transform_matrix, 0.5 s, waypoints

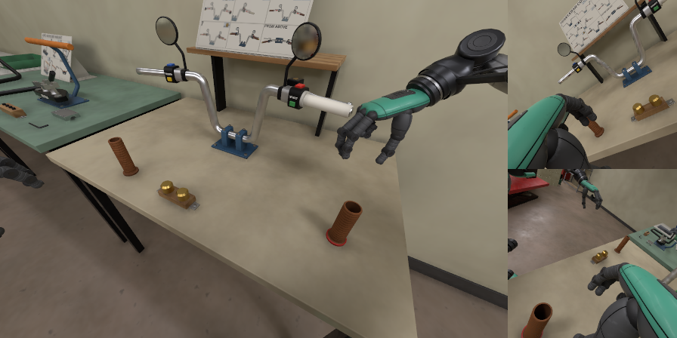R 486 -268 212, -17 19 -97, 14 98 17, 64, tips 15 7 124, 24 86 125, 7 86 125, -10 40 66, -22 39 59. L 422 349 186, 43 -17 -89, -83 31 -46, 66, tips 15 -6 124, 23 -87 126, 7 -87 125, -10 -41 66, -22 -39 59. Base. Head -6 26. Camera 197 -9 426, 76 -9 -64, -10 -100 2
right matrix: -0.976 0.140 -0.165 0.486 0.108 0.976 0.189 -0.268 0.188 0.167 -0.968 0.212; gripper: 0.064; thumb: 0.015 0.007 0.124; index: 0.024 0.086 0.125; middle: 0.007 0.086 0.125; ring: -0.010 0.040 0.066; little: -0.022 0.039 0.059
left matrix: -0.353 -0.829 0.433 0.422 -0.936 0.311 -0.168 0.349 0.005 -0.464 -0.886 0.186; gripper: 0.066; thumb: 0.015 -0.006 0.124; index: 0.023 -0.087 0.126; middle: 0.007 -0.087 0.125; ring: -0.010 -0.041 0.066; little: -0.022 -0.039 0.059
base: 0.000 0.000 0.000
head: -0.100 0.451

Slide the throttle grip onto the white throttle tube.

right matrix: -0.761 0.339 -0.552 0.457 0.259 0.940 0.221 -0.261 0.595 0.026 -0.804 0.170; gripper: 0.063; little: -0.021 0.039 0.059
left matrix: -0.353 -0.830 0.433 0.422 -0.936 0.311 -0.168 0.349 0.005 -0.464 -0.886 0.186; ring: -0.010 -0.041 0.067
head: -0.097 0.451
